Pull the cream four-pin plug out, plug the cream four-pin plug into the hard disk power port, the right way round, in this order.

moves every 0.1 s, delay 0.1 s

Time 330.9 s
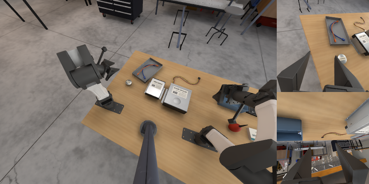C561 R621628314497569572400501496075 L462630377565565540556494418075

hold
L503498499501503503500
L508494498503508507500
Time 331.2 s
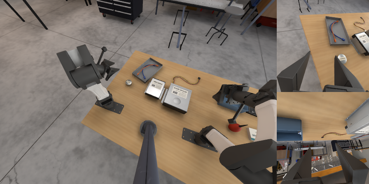C561 R621628314497569572400501496075 L462630377565565539556494417075

L518491497506516513500
L529489495508524518500
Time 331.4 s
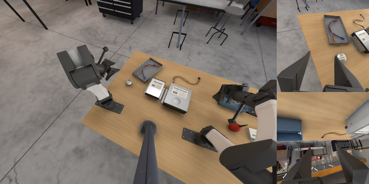C561 R621628314497569572400501496075 L464630376565567536551497414075

L537489493509528520500
L538490491509529520500
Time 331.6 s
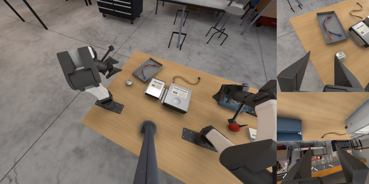C561 R621628314497569572400501496075 L471628375562573528534507406075

L538494491508529519500
L539498491507530519500
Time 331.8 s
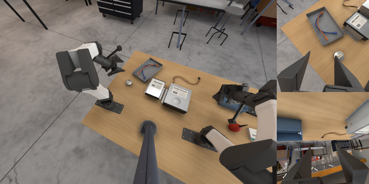C561 R621628314497569572400501496075 L480627373555581519509517402075

L541500491508530518500
L541500491508530517496
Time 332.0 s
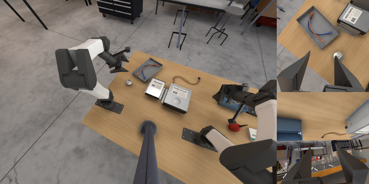C561 R621628314497569572400501496075 L488626372549586514487523403075

L542500490510530517500
L543499490511530516496
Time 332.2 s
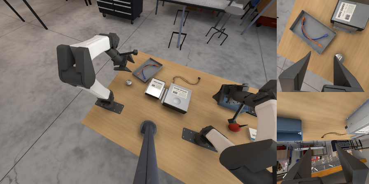C561 R621628314497569572400501496075 L494626370543589510470525408071

L543500490511530515500
L545501491512530515495
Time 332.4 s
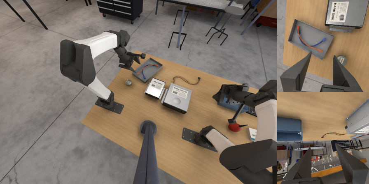C561 R621628314497569572400501496075 L503626368537593510450528418067

L546503491512530514500
L546505490512530514495
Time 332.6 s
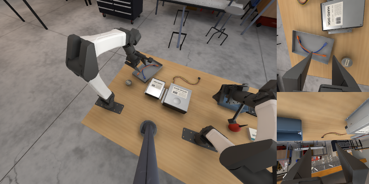C561 R621628314497569572400501496075 L512626366530595511433529432062

L546506490511529513500
L545506490511529513495
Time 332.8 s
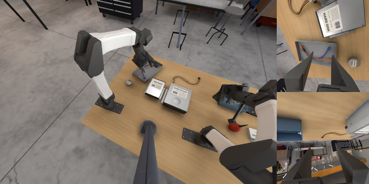C561 R621628314497569572400501496075 L523628364523596514416527454057

L545508490511529512500
L547510489511530512496
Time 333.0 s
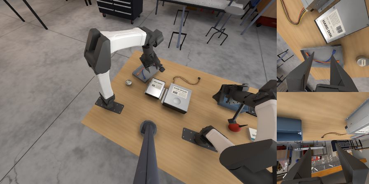C561 R621628314497569572400501496075 L530628363520597517409525468052

L547513488510529511500
L548514488510528511495
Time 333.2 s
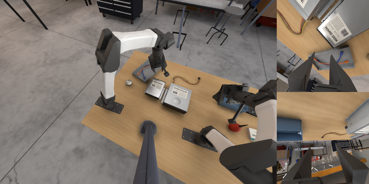C561 R621628314497569572400501496075 L539630361517596521403520489048

L547517487509528511500
L548521484507529511500
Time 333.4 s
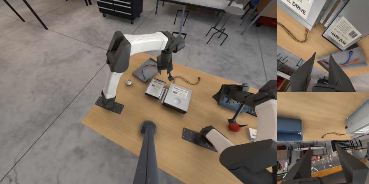C561 R621628314497569572400501496075 L551633359516596525402513513043

L541523483503525510500
L533523483500521509500
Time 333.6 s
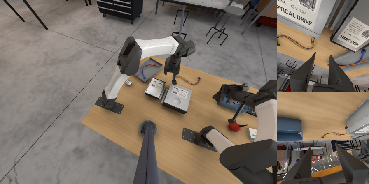C561 R621628314497569572400501496075 L558635356515596525404508527043

L523521486499515508500
L513517489498510507500
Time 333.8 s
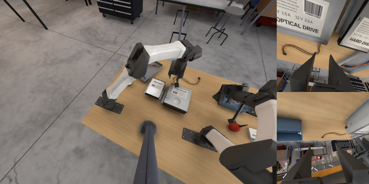C561 R621628314497569572400501496075 L565639354514596524408504538043

L506512492498506505500
L502508495
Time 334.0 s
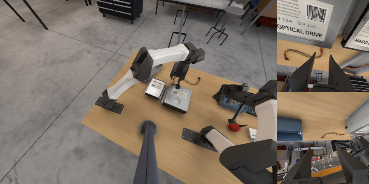C561 R621628314497569572400501496075 L567641352512597522410501543043

hold
hold
L499509497497501502495
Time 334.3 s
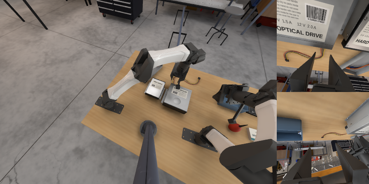C561 R621628314497569572400501496075 L567641352511597522410501544043

L497512498495500503500
L497514495493500504500
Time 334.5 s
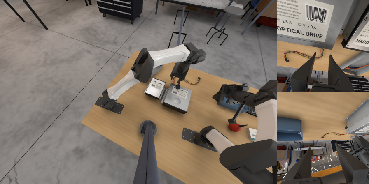C561 R621628314497569572400501496075 L567642352511597522410501543038

L497514496493500503500
L497513497494500503500
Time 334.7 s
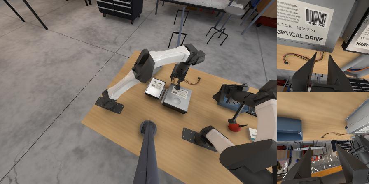C561 R621628314497569572400501496075 L566644351509598518410501543038

L496512498494499503500
L496513498495499503500
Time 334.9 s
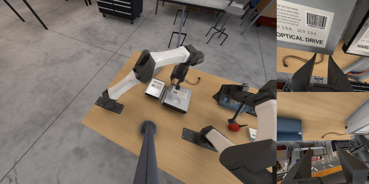C561 R621628314497569572400501496075 L566645350509599515410501543038

L497512499496500502500
L497511498496500503500
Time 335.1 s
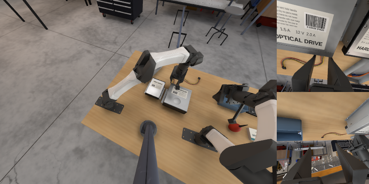C561 R621628314497569572400501496075 L566646350508599512410502543038

L497511498
L498509499
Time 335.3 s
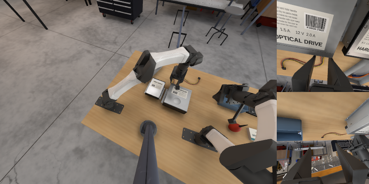C561 R621628314497569572400501496075 L566647349507599511410502543038

hold
hold
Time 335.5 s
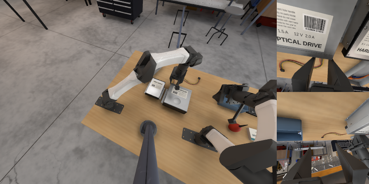C561 R621628314497569572400501496075 L565648349506599510410501543038

L498504500498499500495
L498502499498498498490
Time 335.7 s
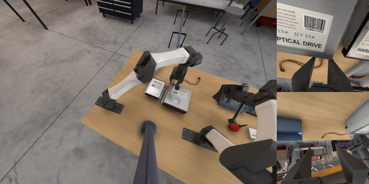C561 R621628314497569572400501496075 L565648349506599510410501543036

L497502499499497498500
L499497499499498498472
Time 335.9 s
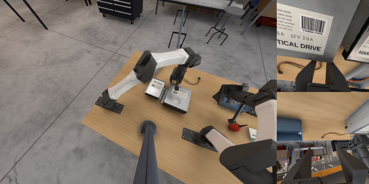C561 R621628314497569572400501496075 L565650349505599509409501542028

hold
hold
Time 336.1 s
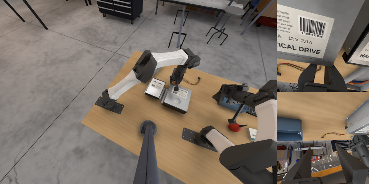C561 R621628314497569572400501496075 L565651349506599509409502541020

hold
hold
L500490501
hold
hold
L505496512503499496500
L510500522507498494500
L516499532510497492500
L521497542514496489500
L526494552517495486500
L530492560520494484500
L531492562521493484500
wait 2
L535488572524488480500
L539486581526484478500
L540486581527488479500
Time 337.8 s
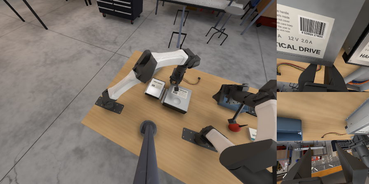C561 R621628314497569572400501496075 L565651350506599510408502539020

L540486579528495479500
L540486578528501480500
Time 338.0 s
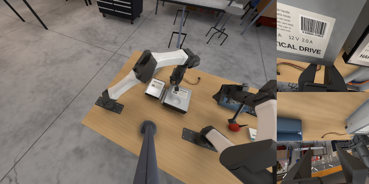C561 R621628314497569572400501496075 L565651350506599509408502540020

L539487577528501480500
L539486579528493480500
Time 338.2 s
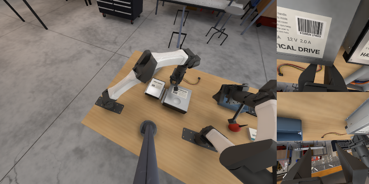C561 R621628314497569572400501496075 L565651350507599509411503546020

L538486581527485479500
L538486582527478478500
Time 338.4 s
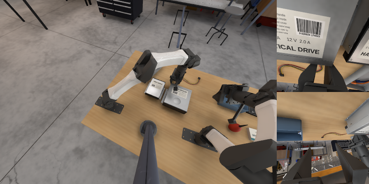C561 R621628314497569572400501496075 L565651350507599509411503545020

L538486583527476478500
L538486581527485479500
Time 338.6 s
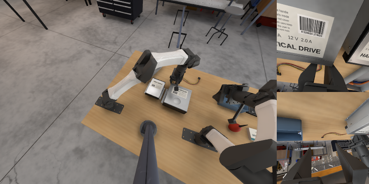C561 R621628314497569572400501496075 L565651350506599509408502539020

L539487578527495480500
L539487575527502481500
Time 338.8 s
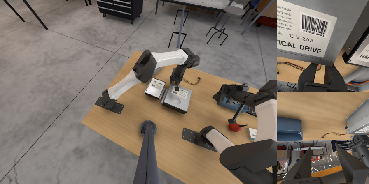C561 R621628314497569572400501496075 L565652350506599509408502538020

L538487573527504482500
L536488573526496482500
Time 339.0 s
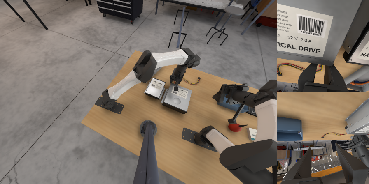C561 R621628314497569572400501496075 L565652350507599508411503545020

L534488573525485481500
L533489573524479481500
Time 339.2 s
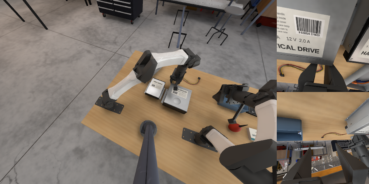C561 R621628314497569572400501496075 L565651350507599508411503546020

L532490572523476481500
L533490571523480481500
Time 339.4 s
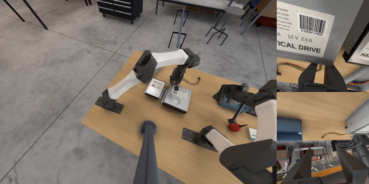C561 R621628314497569572400501496075 L565651350506599509408502539020

hold
hold
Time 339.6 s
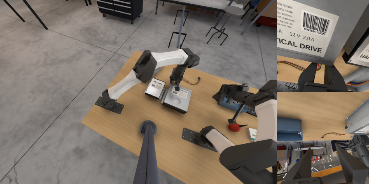C561 R621628314497569572400501496075 L565651350505599509406502535020

L533491567523493483500
L532492563523500484500
L531492559522506485500
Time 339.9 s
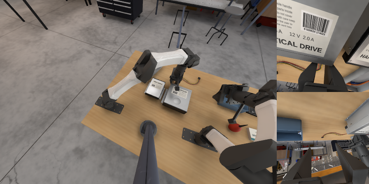C561 R621628314497569572400501496075 L565652350506599508407502537020

L530493555521507486500
L528494555520498487500
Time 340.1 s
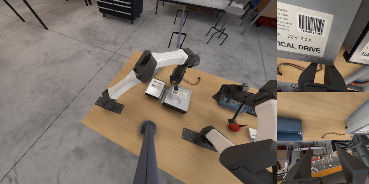C561 R621628314497569572400501496075 L565652350507599508411503545020

L526494554519489487500
L525495554517482486500
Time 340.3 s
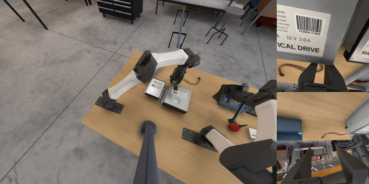C561 R621628314497569572400501496075 L565651350507599508411503545020

L524496552516481487500
L523496548516489488500
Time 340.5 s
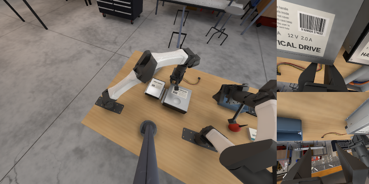C561 R621628314497569572400501496075 L565651350506600508408502539020

L523497544516500488500
L523497540515507489500
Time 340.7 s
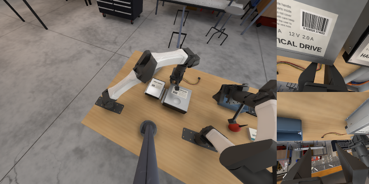C561 R621628314497569572400501496075 L565651350505600508407502538020

L521498537515509491500
L520498539515501491500
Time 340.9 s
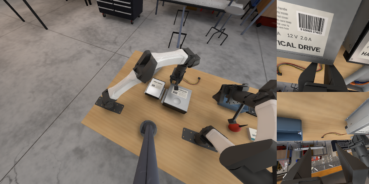C561 R621628314497569572400501496075 L566652350507599507412503546020

L519498541514490490500
L519498543513483490500
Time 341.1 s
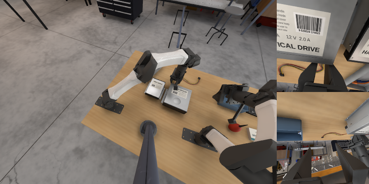C561 R621628314497569572400501496075 L566651350507599508411503546020

L519498544513481490500
L520498542514490490500
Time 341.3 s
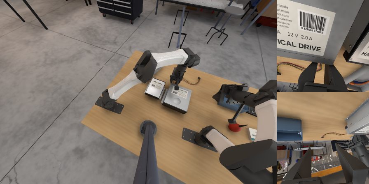C561 R621628314497569572400501496075 L565652350506600508408502539020

L521497540514501490500
L522497538515509490500
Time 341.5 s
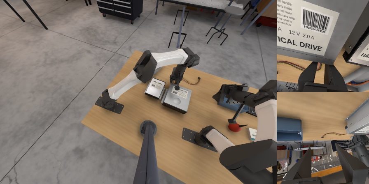C561 R621628314497569572400501496075 L565652350505600508407502537020

L521497538515510490500
L520497540514500490500
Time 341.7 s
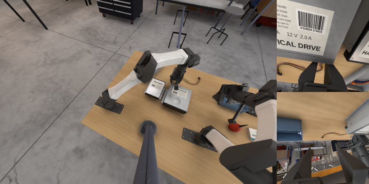C561 R621628314497569572400501496075 L566651350507599508411503546020

L519498542513490491500
L519498542514488491500
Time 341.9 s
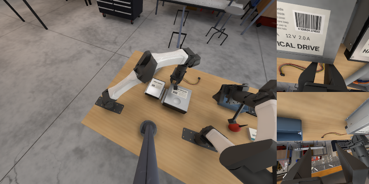C561 R621628314497569572400501496075 L566651350507599507412503547020

hold
hold
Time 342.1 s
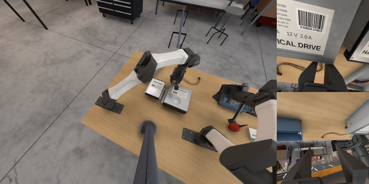C561 R621628314497569572400501496075 L566651351506600508410502543020

L519498542514488489500
L519497543513484489500
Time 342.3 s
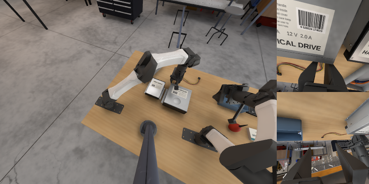C561 R621628314497569572400501496075 L566651351506600508410502543020

L519498541514490490500
L516498530511502493500
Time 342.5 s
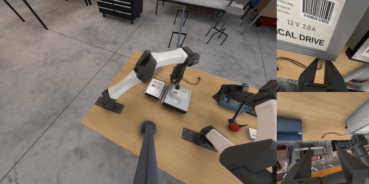C561 R621628314497569572400501496075 L567651355509599512406504534020

L513497516508506495500
hold
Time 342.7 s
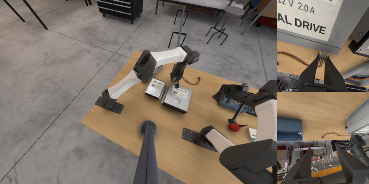C561 R621628314497569572400501496075 L569651358511598516408504538020

hold
L503502505
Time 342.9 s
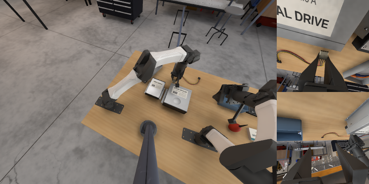C561 R621628314497569572400501496075 L570650360514597519408505539020

hold
hold
